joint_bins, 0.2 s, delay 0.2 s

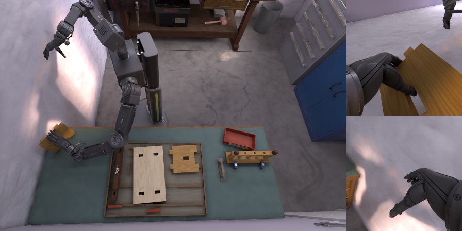R joints 138 63 -105 129 -97 70 -109, 457 -175 348, 20 17 -97, 98 3 20, 81, tips 13 -10 103, 18 89 104, 3 90 105, -11 90 102, -24 88 86. L joints 47 52 -66 66 31 63 42, 608 253 148, 61 -78 -14, -6 13 -99, 67, tips 12 1 106, 17 -78 106, 3 -79 106, -11 -78 102, -23 -79 90. Torso joints 641. Base. Camera 97 869 1306, -19 -38 -90, -93 35 5

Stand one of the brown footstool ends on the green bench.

128 128 128 128 128 128 128 255 128 128 128 128 128 128 128 128 128 128 128 128 128 128 128 128 126 128 124 127 130 128 162 128 128 128 128 128 128 128 128 128 128 128 128 128 128 128 128 128 128 128
